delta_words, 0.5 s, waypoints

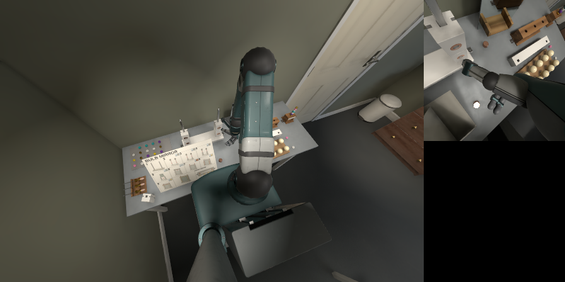R 98 848 422, -51 76 -40, 67 64 36, 0, tips 107 39 68, 20 40 112, 5 40 110. Base. Head -18 62. Camera 1028, 0 88 47, 100 0 0

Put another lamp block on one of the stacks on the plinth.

R right 32 down 18 near 17 tipaway 1 cw 34 tipright 2 open 1t500500500i500500500m500500500 B500500500
